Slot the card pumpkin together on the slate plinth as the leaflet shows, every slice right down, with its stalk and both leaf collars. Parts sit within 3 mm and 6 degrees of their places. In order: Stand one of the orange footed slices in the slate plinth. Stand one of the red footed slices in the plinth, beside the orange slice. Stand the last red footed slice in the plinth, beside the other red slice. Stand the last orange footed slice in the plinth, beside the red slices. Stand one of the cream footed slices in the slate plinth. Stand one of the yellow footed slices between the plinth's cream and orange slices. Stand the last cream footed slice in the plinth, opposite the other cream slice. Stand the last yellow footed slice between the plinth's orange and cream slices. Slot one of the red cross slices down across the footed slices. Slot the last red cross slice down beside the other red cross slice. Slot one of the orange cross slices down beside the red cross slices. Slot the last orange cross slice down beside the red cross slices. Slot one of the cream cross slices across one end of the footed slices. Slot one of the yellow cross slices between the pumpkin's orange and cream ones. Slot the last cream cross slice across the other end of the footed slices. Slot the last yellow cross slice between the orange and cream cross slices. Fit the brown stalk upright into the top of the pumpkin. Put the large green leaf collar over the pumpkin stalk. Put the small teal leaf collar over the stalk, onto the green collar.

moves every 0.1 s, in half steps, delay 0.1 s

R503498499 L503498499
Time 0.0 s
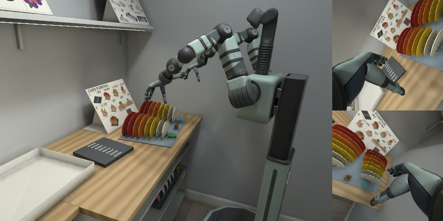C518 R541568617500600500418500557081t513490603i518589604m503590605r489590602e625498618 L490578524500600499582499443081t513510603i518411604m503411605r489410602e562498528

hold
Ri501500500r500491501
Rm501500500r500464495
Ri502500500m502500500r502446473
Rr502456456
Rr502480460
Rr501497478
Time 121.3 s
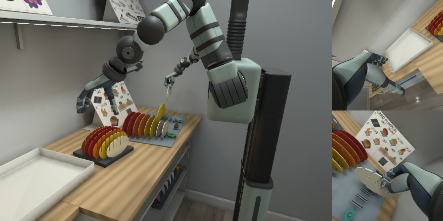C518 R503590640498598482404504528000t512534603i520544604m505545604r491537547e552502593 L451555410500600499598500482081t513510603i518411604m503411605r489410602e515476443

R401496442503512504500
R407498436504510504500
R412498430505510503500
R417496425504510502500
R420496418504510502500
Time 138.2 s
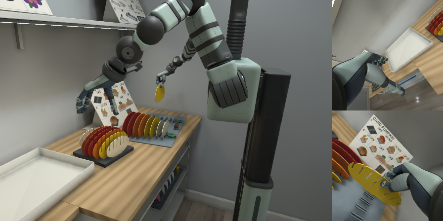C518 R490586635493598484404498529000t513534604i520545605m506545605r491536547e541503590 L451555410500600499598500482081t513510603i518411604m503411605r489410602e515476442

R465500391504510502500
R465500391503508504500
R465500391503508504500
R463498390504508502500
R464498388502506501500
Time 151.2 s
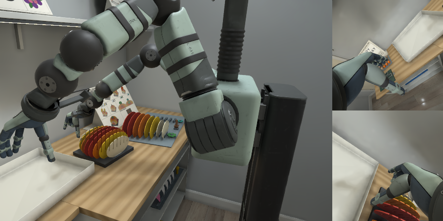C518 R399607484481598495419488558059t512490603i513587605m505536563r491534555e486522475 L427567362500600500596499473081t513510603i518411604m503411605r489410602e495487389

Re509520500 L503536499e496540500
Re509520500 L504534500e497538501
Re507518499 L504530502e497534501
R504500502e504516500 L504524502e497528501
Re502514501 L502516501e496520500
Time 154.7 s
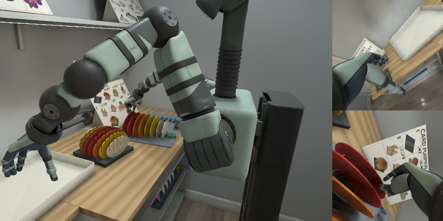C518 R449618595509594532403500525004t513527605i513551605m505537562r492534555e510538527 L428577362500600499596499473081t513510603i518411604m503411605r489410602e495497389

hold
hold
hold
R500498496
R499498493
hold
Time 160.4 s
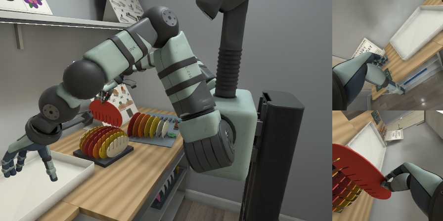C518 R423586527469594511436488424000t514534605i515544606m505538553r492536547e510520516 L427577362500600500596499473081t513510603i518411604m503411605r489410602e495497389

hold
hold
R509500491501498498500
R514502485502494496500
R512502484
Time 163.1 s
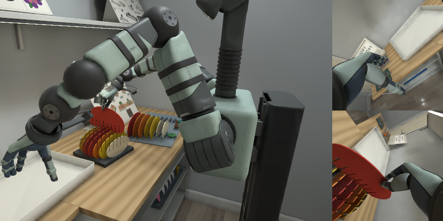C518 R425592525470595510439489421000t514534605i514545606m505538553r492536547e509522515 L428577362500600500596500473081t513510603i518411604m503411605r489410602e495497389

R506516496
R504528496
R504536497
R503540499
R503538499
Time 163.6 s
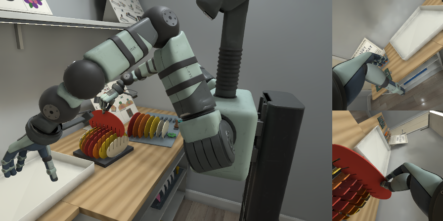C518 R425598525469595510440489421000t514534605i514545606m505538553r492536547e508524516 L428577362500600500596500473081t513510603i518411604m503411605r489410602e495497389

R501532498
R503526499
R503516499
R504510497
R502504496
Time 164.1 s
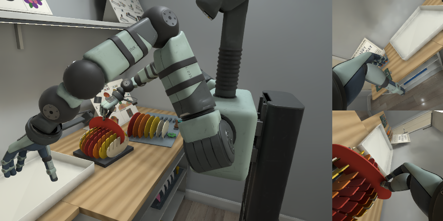C518 R425606525469595510440489421000t514534605i514545606m505538553r492536547e505528517 L428577362500600500596499473081t513510603i518411604m503411605r489410602e495497389

hold
R501498498
hold
hold
R500498500499500497500
R500498500498500495500
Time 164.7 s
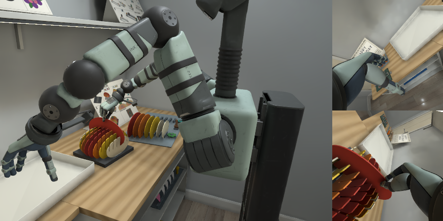C518 R425607525469595510440489421000t514534605i514545606m505538553r492536547e505528517 L428577362500600500596500473081t513510603i518411604m503411605r489410602e495497389

R500502500
R503508499
R503510499
R504510497
R501508498
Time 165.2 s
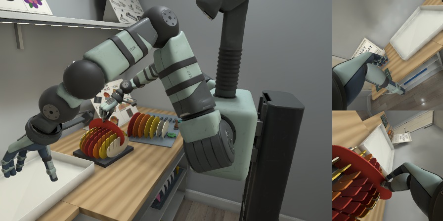C518 R425609525472595510439490421000t514534605i514545606m505538553r492536547e504531517 L428577362500600500596499473081t513510603i518411604m503411605r489410602e495497389

R500508500
R500508500
R500510500
R498510499
R498510499
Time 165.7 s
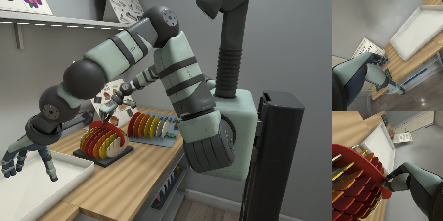C518 R425612525472595510439490421000t514534605i514545606m505538553r492536547e503532518 L428577362500600500596500473081t513510603i518411604m503411605r489410602e495497389

R501510498
R503510499
R503508499
R501508498
R502510496
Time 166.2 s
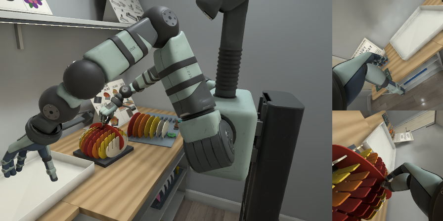C518 R424615526471595510439490421000t514534605i514545606m505538553r492536547e502535518 L428577362500600500596499473081t513510603i518411604m503411605r489410602e495497389

R504510497
R503498499500500500500
hold
Rt502509497
hold
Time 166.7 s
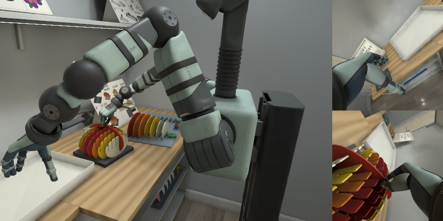C518 R424616526471595510439490421000t513534605i514544606m505538553r492536547e502535518 L427577362500600500596499473081t513510603i518411604m503411605r489410602e495497389

hold
hold
hold
R504496497
R504494496
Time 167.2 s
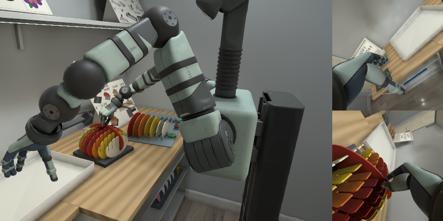C518 R424616526471595510439490421000t513534605i514544606m505538553r492536547e502535518 L428577362500600500596500473081t513510603i518411604m503411605r489410602e495497389

R504496496
R504502497
R504506497
R503508499
R501510498
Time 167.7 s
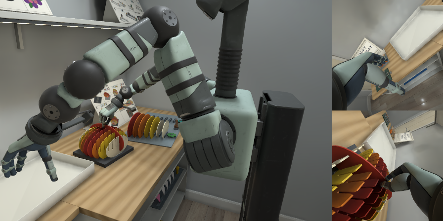C518 R425616525471595510439490421000t513534605i514544606m505538553r492536547e502535518 L428577362500600500596500473081t513510603i518411604m503411605r489410602e495497389

R501508498
R503508499
R503508499
R503508499
R501508498
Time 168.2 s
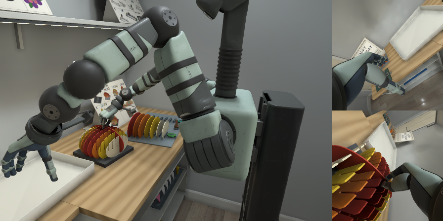C518 R424619525471595510439489421000t513534605i514544606m505538553r492536547e502537518 L428577362500600500596500473081t513510603i518411604m503411605r489410602e495497389

hold
hold
hold
R503504499499500497500
hold
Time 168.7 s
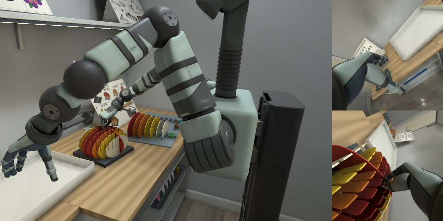C518 R424619525471595510439489421000t513534605i514544606m505538553r492536547e501538518 L428577362500600500596500473081t513510603i518411604m503411605r489410602e495497389

R503506499
hold
R502504501
hold
Rt502507498i501493498
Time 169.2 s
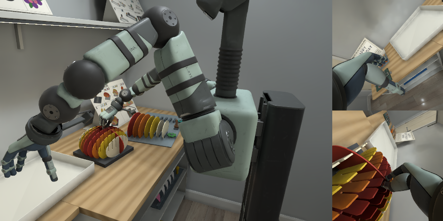C518 R424620525472596509439490421000t512534605i514544606m505538553r492536547e501538518 L428577362500600500596499473081t513510603i518411604m503411605r489410602e494497389

Rt501502499i501498499
R503500499t500499500i500501500
hold
Rt500499500i499502500
hold
Rt500497500i499506501
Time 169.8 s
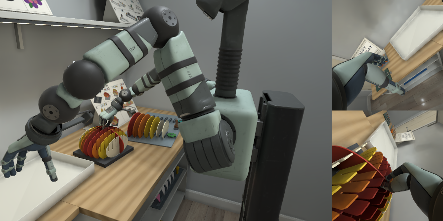C518 R424620525472596509439490421000t512531605i514544606m505538553r492536547e501538518 L427577362500600500596499473081t513510603i518411604m503411605r489410602e495497389

Rt500494500i498513500m500499503r500499502
Ri498514499m500500505r500499504
Rt501498500i499512498m500499504r500499504
Ri499507497m500499506r500499505
Rr500499504
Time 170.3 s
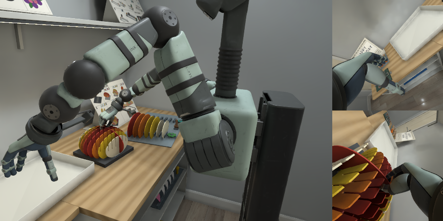C518 R424620525472596509439490421008t513527605i512557604m505537558r492534552e501538518 L428577362500600500596500473081t513510603i518411604m503411605r489410602e495497389

Ri500501499m500500504r500499504
Ri500499501
R501496498i500497502
R503482499i500496502m500500501
R503464499i500495501
R505446503498502499500i500495500
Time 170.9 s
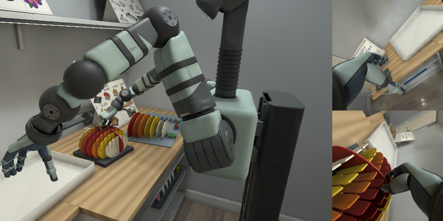C518 R424619525472596509439490421007t513527605i513556605m505536562r492534555e502537518 L428577362500600500596500473081t513510603i518411604m503411605r489410602e495497389

R508438511499508497500
R522454538499522497500
R536476567500536496500
R544492587501544494500
R546496592499546493500
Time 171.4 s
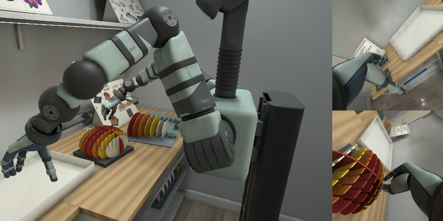C518 R430607536477596513425491435004t513527605i513551605m505536562r492534555e509527519 L428577362500600500596500473081t513510603i518411604m503411605r489410602e495497389

R546498592498548495500
R543498593498548495500
R544500591498548495500
R544498591498548495500
R544498591496546494500
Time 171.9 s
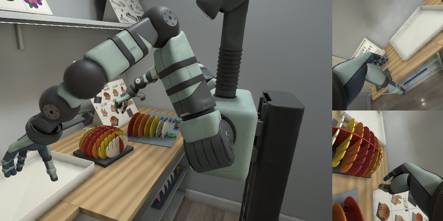C518 R441607561489598519404495473004t513527605i513551605m505536562r492534555e516525524 L428577362500600500596500473081t513510603i518411604m503411605r489410602e495497389

R544498591496546494500
R546500592496548496500
R542500590497546496500
R538518577497540496500
R530538557497530496500
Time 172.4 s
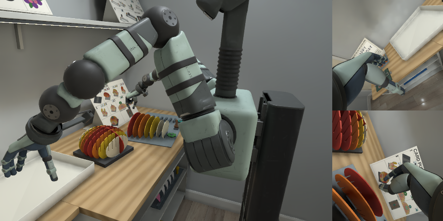C518 R453608586502599517401499515004t513527605i513551605m505536562r492534555e519530529 L428577362500600500596500473081t513510603i518411604m503411605r489410602e494497389

R517544533498518499500
R507540513
R503524499
hold
hold
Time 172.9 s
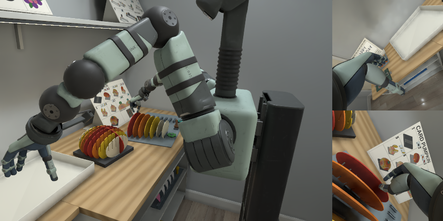C518 R456618592504599515403500526004t513527605i513551605m505536562r492534555e518537532 L427577362500600499596499473081t513510603i518411604m503411605r489410602e494497389

hold
R502510496503500499500
R499522497t500502499i500499500
R500526496t500504499i500498500
R502520496500498500500t500507498i501494498m500500498r500500498
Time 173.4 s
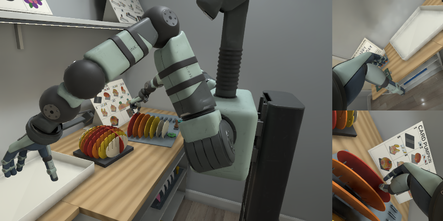C518 R456620592505599516403500526004t513527605i513551605m505536562r492534555e517538532 L428577362500600500596500473081t513510603i518411604m503411605r489410602e494497389

R502510496t500499500i500501500m500501500r500501500
Rt500502499i500497499
R501498498t500505499i501495499m500500498r500500498
Rt500498501i500502501m500500501r500500501
Rt500500501i500500501
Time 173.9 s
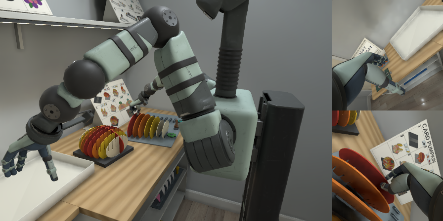C518 R456623592505599516403500525000t513533603i514546604m505537561r492534554e517540533 L428577362500600499596500473081t513510603i518411604m503411605r489410602e495497389

Rt500499500i500501500m500500501r500500501
Rt501506498i501493498m500500498r500500498
Rt500508498i501493498
Rt499498501i499502501m500500501r500500501
R502496496t499500500i500501500m500500501r500500501
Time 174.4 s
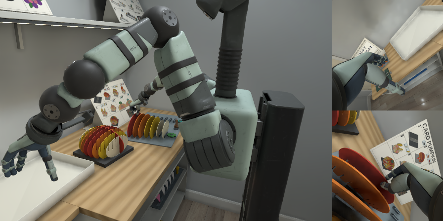C518 R456623592505599516403500525000t513532604i514547605m505537561r492534555e517540533 L428577362500600500596500473081t513510603i518411604m503411605r489410602e494497389

Rt501504498i501496498m500500499r500500499
Rt501507498i501493498m500500497
Rr500500498
Rm500500497r500500498
Rt500506498r500500498
Ri501494498m500500497r500500498
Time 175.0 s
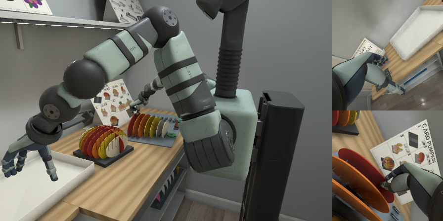C518 R456623592505599516403500525000t513534604i514545605m506537558r492534552e517540532 L428577362500600499596500473081t513510603i518411604m503411605r489410602e494497389

R502494496t500507498r500500498
R501476494m500500498r500500498
R499456488m500500498r500500498
R495438466
R489430441i501493498m500500498r500501498
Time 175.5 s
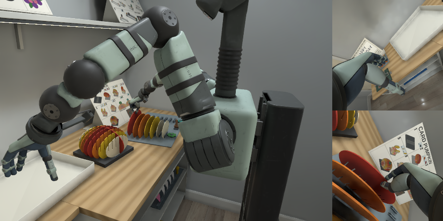C518 R455616589505599516403500525000t513534604i514545605m506537554r492534549e518533530 L428577362500600499596499473081t513510603i518411604m503411605r489410602e494497389

R485428428
R485430423
R483430422
R483432422t501507498i501493497m500501499r499501499
R484432420
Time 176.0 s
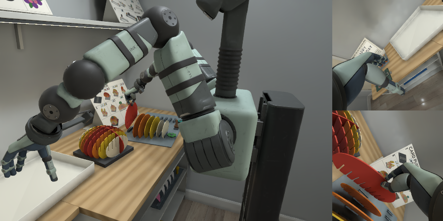C518 R450598570504599517403500525000t512534604i514545605m506537553r492535547e519514516 L428577362500600499596499473081t513510603i518411604m503411605r489410602e495497389

R485434423e510452449
R487442436e510462458
R491456451e505474467
R495476473
R498492490
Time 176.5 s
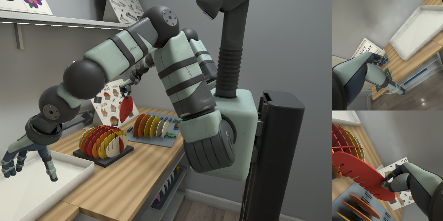C518 R447585555504599517403500525000t512534604i514545605m506538552r491536547e521504506 L428577362500600500596500473081t513510603i518411604m503411605r489410602e494497389

hold
hold
hold
hold
R494496486500488500500
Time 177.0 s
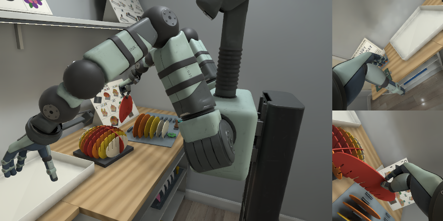C518 R447585555505599516403500525000t512534604i514545605m506538552r491536547e521505506 L428577362500600500596499473081t513510603i518411604m503411605r489410602e494497389

R485496472499474502500
R475498456501462503500
R467498446498452504500
R461498438496444503500
R460498440496442503500
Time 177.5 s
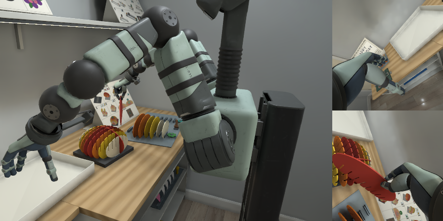C518 R439585544497599515401499489000t512534604i514545605m506538552r491536547e520507509 L428577362500600500596500473081t513510603i518411604m503411605r489410602e494497389

R461498438496442504500
R460498437496442504500
R460498437496442503500
R460498440496442503500
R462498441495446502500
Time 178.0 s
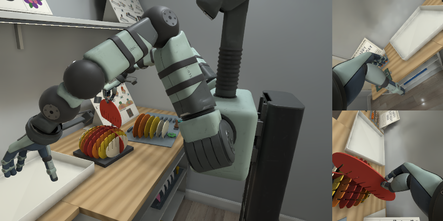C518 R427585528488599508421495439000t512534604i514545605m506538552r491536547e512517514 L428577362500600500596500473081t513510603i518411604m503411605r489410602e494497389

R466500447496452500500
R477512462497466501500t502507497
R488520479499480502500
R498514490
hold
